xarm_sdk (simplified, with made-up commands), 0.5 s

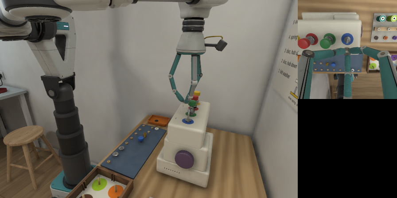R 628 -173 312, -1 0 -100, -66 -75 0, 10, tips 0 -12 198, 11 6 199, -8 6 199. Base. Camera 615 -671 500, -20 91 -36, 98 22 1
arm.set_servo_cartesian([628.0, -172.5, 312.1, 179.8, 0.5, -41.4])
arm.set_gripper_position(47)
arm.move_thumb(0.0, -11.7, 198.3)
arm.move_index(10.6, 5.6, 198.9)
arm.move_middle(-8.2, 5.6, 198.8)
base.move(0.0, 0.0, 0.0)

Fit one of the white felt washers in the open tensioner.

arm.set_servo_cartesian([644.0, -176.2, 292.5, 180.1, 0.0, -41.4])
arm.set_gripper_position(0)
arm.move_thumb(0.0, -0.7, 194.1)
arm.move_index(-6.4, -3.4, 191.9)
arm.move_middle(6.7, -3.6, 192.2)
